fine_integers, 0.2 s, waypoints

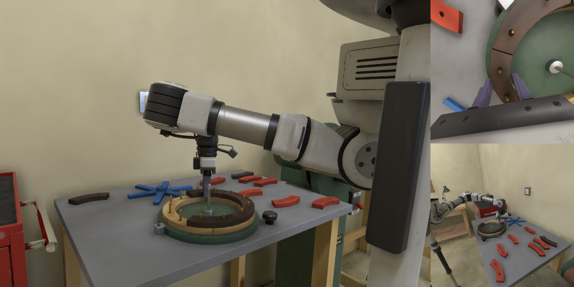R 744 -16 50, 0 1 -100, -87 50 0, 43. Base. Camera -7 499 351, 80 -58 -15, -59 -81 3
74391,-1563,4967,-15748,27175,97,4298,0,0,0

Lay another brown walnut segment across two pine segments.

74407,-1661,5267,-15748,27159,49,4298,2,13,2
